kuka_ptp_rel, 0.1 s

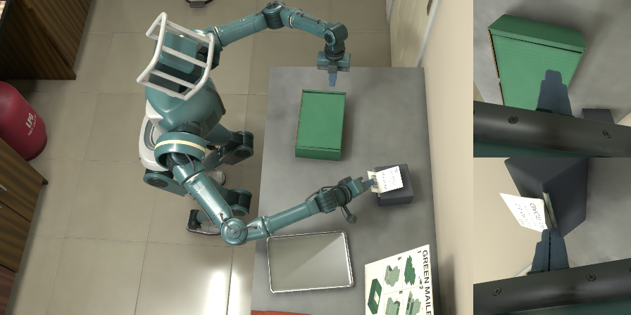R joints 72 51 -64 78 -84 40 -97, 676 -249 915, 70 53 -48, -52 -9 -85, 0. L joints 96 25 -71 69 99 -102 132, 546 112 973, -2 -26 -97, 99 -10 1, 0. Torso joints 251. Base. Camera 496 -976 2591, -15 43 -89, 99 9 -12

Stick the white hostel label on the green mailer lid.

R: PTP_REL {A1 1.19, A2 0.93, A3 0.26, A4 1.46, A5 -0.32, A6 1.27, A7 1.58}
